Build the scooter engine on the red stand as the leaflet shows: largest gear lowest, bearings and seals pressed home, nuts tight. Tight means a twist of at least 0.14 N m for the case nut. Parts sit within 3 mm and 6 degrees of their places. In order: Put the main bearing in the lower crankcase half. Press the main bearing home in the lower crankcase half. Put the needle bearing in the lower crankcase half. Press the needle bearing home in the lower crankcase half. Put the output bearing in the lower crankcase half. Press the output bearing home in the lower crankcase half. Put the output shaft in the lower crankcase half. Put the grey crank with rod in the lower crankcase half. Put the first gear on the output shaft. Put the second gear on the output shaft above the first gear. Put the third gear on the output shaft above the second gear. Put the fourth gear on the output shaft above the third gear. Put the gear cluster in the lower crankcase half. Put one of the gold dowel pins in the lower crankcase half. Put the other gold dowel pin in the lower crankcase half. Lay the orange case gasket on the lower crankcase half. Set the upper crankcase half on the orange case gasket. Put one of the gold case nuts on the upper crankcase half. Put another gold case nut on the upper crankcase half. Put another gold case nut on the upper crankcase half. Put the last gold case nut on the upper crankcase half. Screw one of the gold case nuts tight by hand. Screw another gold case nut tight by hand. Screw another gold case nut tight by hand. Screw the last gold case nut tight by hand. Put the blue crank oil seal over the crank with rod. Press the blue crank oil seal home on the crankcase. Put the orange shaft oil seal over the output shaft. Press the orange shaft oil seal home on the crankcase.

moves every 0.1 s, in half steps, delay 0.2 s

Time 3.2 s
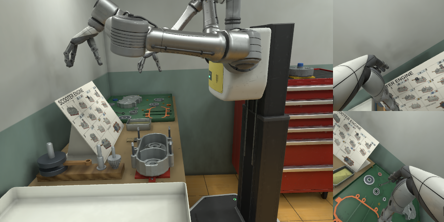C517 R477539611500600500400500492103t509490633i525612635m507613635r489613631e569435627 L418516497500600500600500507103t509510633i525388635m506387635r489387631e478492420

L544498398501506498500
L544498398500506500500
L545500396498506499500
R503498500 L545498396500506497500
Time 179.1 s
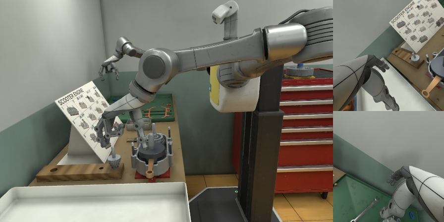C517 R409551626500600500402500518076t511505633i525597635m507597636r489543571e506533664 L472560393499600500597501475100t509507634i525390636m507391635r489457571e584497383

R469498608502532501500
R474500597502536501500
R477504581502538501500
R478510574503538503500
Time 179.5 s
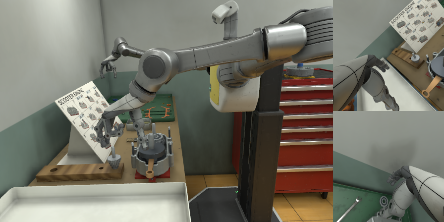C517 R402552649500600500409500541076t511505633i525597635m507597636r489543571e506531663 L472560393499600500597501475100t509507634i525390636m507391635r489457571e584497383

R479524569503536503500
R479552567502534501500
R482578561502532501500
R487598542502530501500
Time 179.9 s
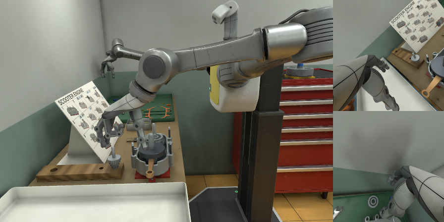C517 R397555664500600501423499563076t511505633i525597635m507597636r489543571e502533660 L472560393499600500597501475100t509507634i525390636m507391635r489457571e584497383

R494606522503526503500e490548484
R499600507503524503500e492548482
R503588500502524501500e490544478
R503570500500520500500e488534477
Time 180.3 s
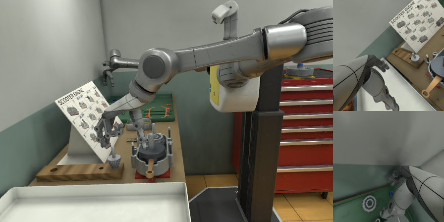C517 R395576672499600501437499578076t511505633i525597635m507597636r489543571e500542656 L472560394499600500597501475100t509507634i525390636m507391635r489457571e584497383

R501556498500516500500
R501540498502512501500
R503528500502508501500
R503514500
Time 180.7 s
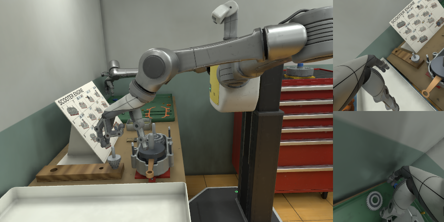C517 R395590672499600501449499586076t511505633i525597635m507597636r489543571e498548653 L472560393499600500597501475100t509507634i525390636m507391635r489457571e584497383

R503504500500502500500
hold
hold
hold
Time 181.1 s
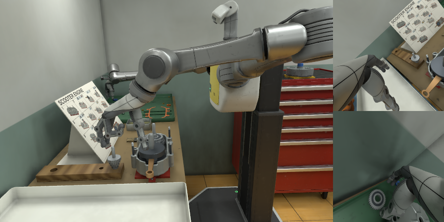C517 R395593672499600502451498587076t511505633i525597635m507597636r489543571e498550652 L472560394499600500597501475100t509507634i525390636m507391635r489457571e584497383

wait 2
R500512497
R498526496499500502500
R497538495
R498540496
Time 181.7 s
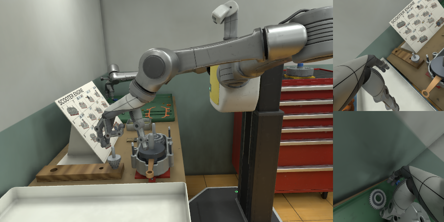C517 R394596671499600502451498587076t511505633i525597635m507597636r489543571e498551651 L472560393499600500597501475100t509507634i525390636m507391635r489457571e584497383

R501538496
R503530500
R503522500
R502514501
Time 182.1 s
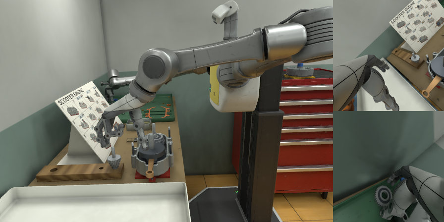C517 R394604671499600501452498587076t511505633i525597635m507597636r489543571e497555649 L472560393499600500597501475100t509507634i525390636m507391635r489457571e584497383

hold
R502502501i501501500
R501502498498498499500
Ri502501500
Ri502501500
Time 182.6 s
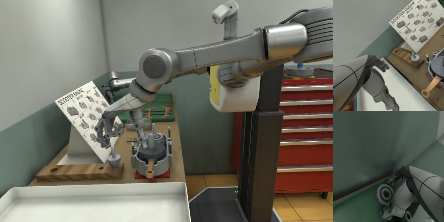C517 R394605671498600502452498587075t511505633i525596636m507597636r489543571e498556649 L472560393499600500597501475100t509507634i525390636m507391635r489457571e584497383

hold
R500504500
R500506500
R500508500i502501500
Rt500503501i502500500m500498500
R500508500t501506501i501496500m500495500
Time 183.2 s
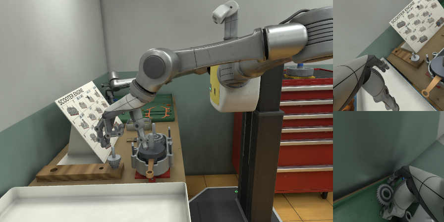C517 R394606671498600502451498587075t511505633i525596636m507597636r489543571e497556649 L472560393499600500597501475100t509507634i525390636m507391635r489457571e583497382

hold
R501508498i501496500m500495500
Ri501496500m500495500
R500510500i501496500m500495500
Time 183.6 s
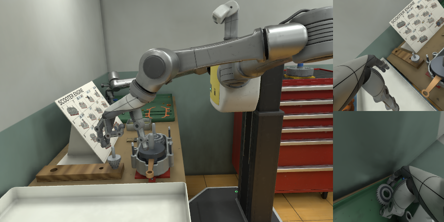C517 R394606671499600501451498587068t512508634i525591636m507592636r489543571e497556649 L472560393499600500597501475100t509507634i525390636m507391635r489457571e583497382

Ri501496500m500495500
Ri501501500m500495500
Rm500495500
Rm500495500
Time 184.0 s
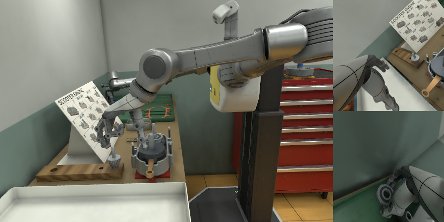C517 R394606671499600501451499587063t511507634i525588636m507587635r489543571e497556648 L472560393499600500597501475100t509507634i525390636m507391635r489457571e583497382

Rm499500500
Rm500501500
Ri500498500m500497500
R502510501t500511500i500494500m500493499r500500497
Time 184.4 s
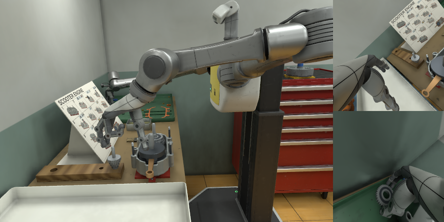C517 R394606671499600501451499587062t512508634i525588636m507585635r489543571e497556648 L472560393499600500597501475100t509507634i525390636m507391635r489457571e583497382

Rt501520498i500490499m500490498
Rt501521498i500491499m500491498r500500497
R502510501t501523498i499492499m500489498r500500497
Rt501523498i499491499m500488498r500500497
Rt501523498r500500497
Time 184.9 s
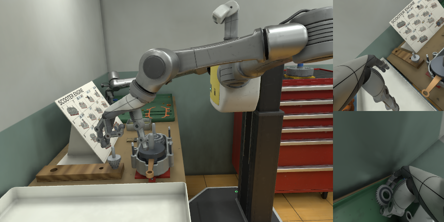C517 R394606671499600500451499587057t512509634i526583635m507583635r489543568e497556648 L472560393499600500597501475100t509507634i525390636m507391635r489457571e583497382

Rt501523497r500501497
Rt501523497r500501497
R502498501500500500500t502528497i499491499m499487497r500501497
R502484501t502532495i499489498m499486496r500501498
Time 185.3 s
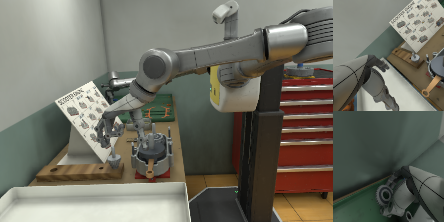C517 R394606671499600501451499587056t512509634i526582635m507582635r489544564e497556648 L472560393499600500597501475100t509507634i525390636m507391635r489457571e583497382

R504468498502500501500t502532495i499487498m499485496r500501498
R512446484502492501500t502531495m500484495r500502499
R519432466502480501500t502531495
R526420451500472500500t502530495
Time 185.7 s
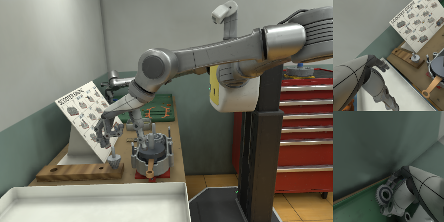C517 R394602670499600501450499587055t512511634i526583636m506582636r489546561e498554651 L472560394499600500597501475100t509507634i525390636m507391635r489457571e584497383

R531418443498468499500t500515496i499488498m500489499
R531416440498466499500t497486505i501505502m500506505r500499502e527464536
R521444460498476499500t497486505i501505502m500506504r500497511
Rt498491504i501502502m500503503
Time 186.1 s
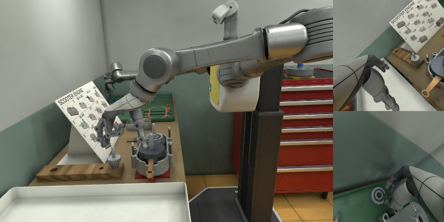C517 R399586659498600502434498575004t518543629i524565633m507563631r489547561e505548659 L472560393499600500597501475100t509507634i525390636m507391635r489457571e584497383

Rt501504501m500496501
R502500501500500500500t501507500i500495500
Rt501507500i500494500m500494500
Rt501506500i500494500m500494500
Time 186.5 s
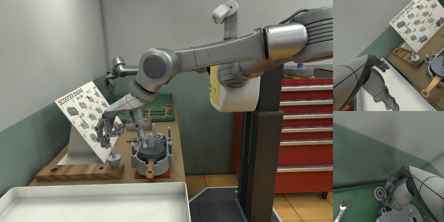C517 R401581656499600501428498570019t516533635i525569636m507567636r489544571e506547661 L472560393499600500597501475100t509507634i525390636m507391635r489457571e583497382

Rt501505500i500494500m500494500
Rt501505500i500494500m500494500
R500500503t501505500i500494500m500494500
R493506515500506500500t501505500i500494500
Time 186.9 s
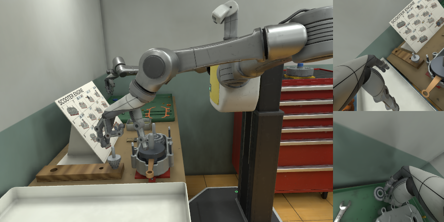C517 R401581656499600502428498570004t517540635i526562636m507560636r489544571e506547661 L472560393499600500597501475100t509507634i525390636m507391635r489457571e584497383

R485516527500512500500t501507498i499495499m500496498
R484524528500520500500t502517493i498491496m499492495r500500497
R486528525500524500500t501515494m499493496
R489528522500524500500t501509497i499494498m500496498r500500497
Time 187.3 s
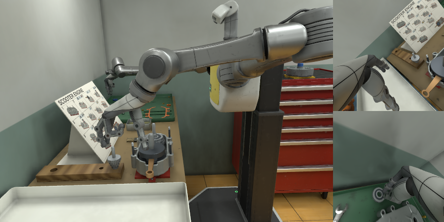C517 R399584659499600501433498574000t518545634i525556636m507554635r489544571e503548658 L472560393499600500597501475100t509507634i525390636m507391635r489457571e584497383

R491524519502520501500t500503499i499497499m501500500r500500498
R494518513502514501500t498493501i500507501m501510502r500500499
R498510509502508501500t495473502i502524502m501529503r500500502
R499506504499506502500t494461501i501532501m500540501r500500504
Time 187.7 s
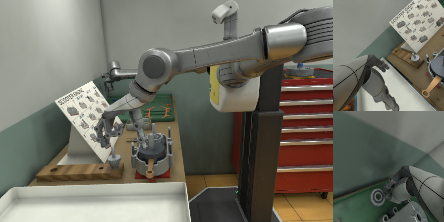C517 R396590664500600502445498584000t518546634i526556636m507554635r489544567e499550653 L472560393499600500597501475100t509507634i525390636m507391635r489457571e584497383

R499506504500504500500t495468499i500531499m499531499
R499504504500504500500i498518498m499516498
R502504504
R502504504500502500500
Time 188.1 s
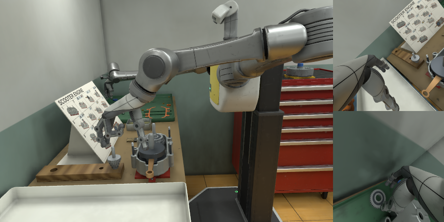C517 R395591665499600501449498586068t512509635i527592637m507594636r489544571e498551652 L472560393499600500597501475100t509507634i525390636m507391635r489457571e584497383

R502502504500502500500
R500502503
R500502503500502500500
hold
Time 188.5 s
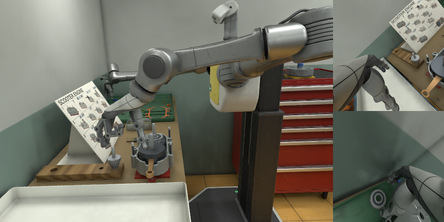C517 R395592665500600501450499587075t511505634i526596636m507597635r489544571e498551651 L472560393499600500597501475100t509507634i525390636m507391635r489457571e584497383

hold
hold
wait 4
R501514498
R501528498500502503500
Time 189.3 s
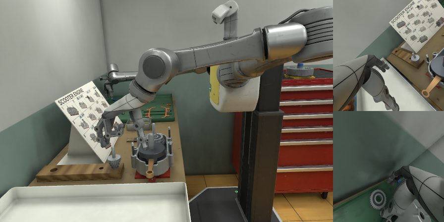C517 R395593666500600501451499587075t511505634i526596636m507597635r489544571e497551651 L472560393499600500597501475100t509507634i525390636m507391635r489457571e584497383

R501540498
R503542500
R503538500
R503532500
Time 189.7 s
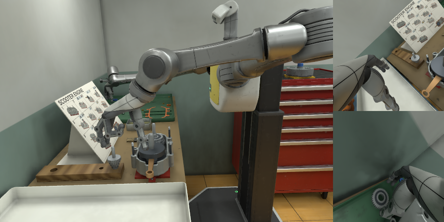C517 R395599665499600502451498587075t511505634i526596636m507597635r489544571e498555649 L472560393499600500597501475100t509507634i525390636m507391635r489457571e584497383

R503524500
R502514501
R502506501
hold
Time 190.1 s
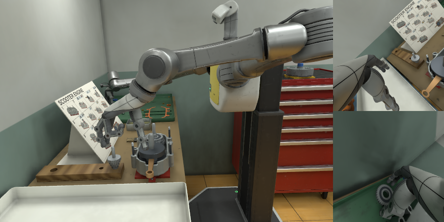C517 R395605665499600502451498587075t511505634i526596636m507597635r489544571e498557648 L472560393499600500597501475100t509507634i525390636m507391635r489457571e584497383

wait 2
R502504501
R502506501
R502508501
Rt501503500i500497500m500496500
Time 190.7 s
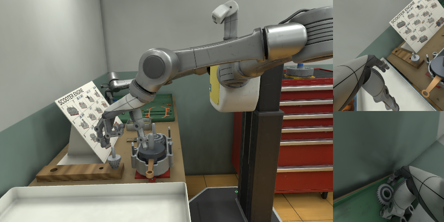C517 R395606665499600501452498587075t511505634i525596636m507597635r489544571e498558648 L472560393499600500597501475100t509507634i525390636m507391635r489457571e584497383

R502510501t501505500i500496500m500495500
Ri500496500m500495500
Rt501506500i500496500m500495500
Ri500496500m500495500
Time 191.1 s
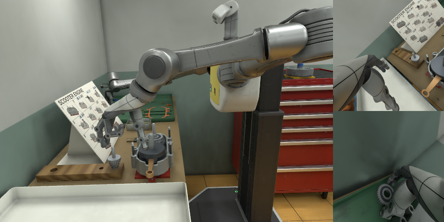C517 R395606665499600501451499587072t511505634i525593636m507594635r489544571e498558648 L472560393499600500597501475100t509507634i525390636m507391635r489457571e583497382

R503510503t501506500i500496500m500495500
Ri500495500m500495501
Rt501507501i500495500
Rt501507501i500495500m500495500
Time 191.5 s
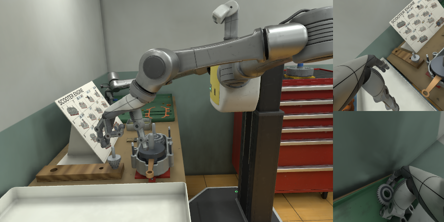C517 R395606665499600501451499587067t511506633i525589636m507589635r489544571e498558648 L472560393499600500597501475100t509507634i525390636m507391635r489457571e583497382

Ri500495500m500495500
R502512501i500501500m500495500
Rt500501500i500502500m500495500
Rt500504500i500498500m500499500
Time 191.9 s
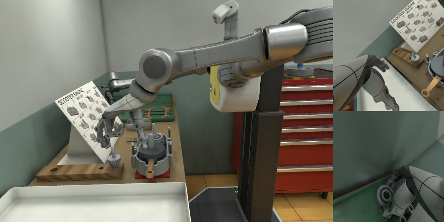C517 R395606665499600501451499587059t512508634i526583636m507584635r489544571e498558648 L472560393499600500597501475100t509507634i525390636m507391635r489457571e583497382

Rt501512500i500492499m500495499r500500498
Rt501521499i499489499m500492498r500500497
Rt502524498m500491498r500500497
Rt502524498i499490499m500491498r500500497
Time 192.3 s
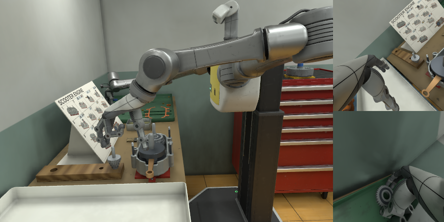C517 R395606665499600501451499587059t512508634i526582636m507583635r489544571e497558648 L472560393499600500597501475100t509507634i525390636m507391635r489457571e583497382

Rt502524498i499490498r500500497
Rt502524498i499489498m500491498r500500497
Rt502524498r500501497
Rt502524497r500501497
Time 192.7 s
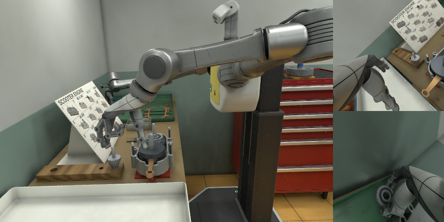C517 R395606665499600501451499587056t512509634i526581636m507581635r489544566e498558648 L472560393499600500597501475100t509507634i525390636m507391635r489457571e583497382

R502500501500500500500t502531496i498487498m500488497r500501497
R502500501502500501500t502533495i498486497m500487496r500501497
R503498503t502532495i498485497
R504492501t502532495r500501499
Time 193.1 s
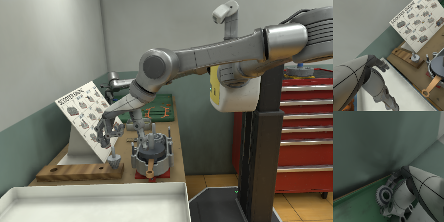C517 R395606665499600500451500587055t512510634i526581636m507581635r489545562e498558648 L472560393499600500597501475100t509507634i525390636m507391635r489457571e583497382

R503486503t502532495
R502482501502498501500t502532495
R503474500500494500500t502532495
R503462500500490500500t502532495
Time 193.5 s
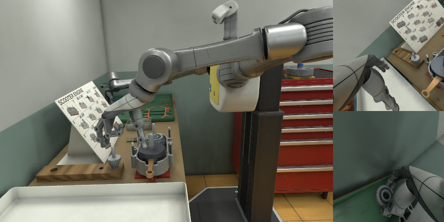C517 R395605665498600501451498587055t512510634i526581636m507581635r489546561e498557649 L472560394499600500597501475100t509507634i525390636m507391635r489457571e584497383

R503444500500486500500t502532495
R503428500500482500500t502532495
R503414500500476500500t502532495
R503402500500472500500t502532495e507452525
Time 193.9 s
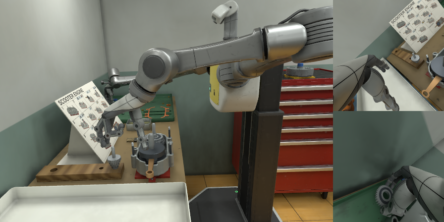C517 R395598665498600502446498584055t512510634i526581636m507581635r489546561e499554651 L472560394499600500597501475100t509507634i525390636m507391635r489457571e584497383

R503390497500472500500t502532495e503444521
R504384495500472500500t502532495e501442517
R507390482498470499500t502532495e502448513
R515396465498470499500t502532495e504454511
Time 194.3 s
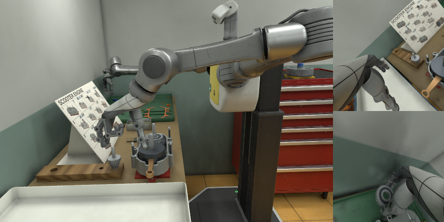C517 R395575665498600502429498571055t512510634i526581636m507581635r489546561e502542658 L472560394499600500597501475100t509507634i525390636m507391635r489457571e584497383

R519414448500468500500t502532495e505468510
R522438435500466500500t502532495e509476511
R526464427498464499500t502532495
R527480423498462499500t502532495
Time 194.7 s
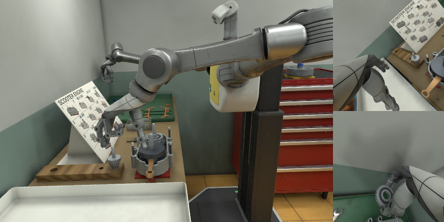C517 R397556656498600502415497553055t512510634i526581636m507581635r489546561e504534661 L472560393499600500597501475100t509507634i525390636m507391635r489457571e584497383

R530492417498464499500t502532495
R533498404498466499500t502532495
R535500395498468499500t502532495
R536502391498468499500t502532495
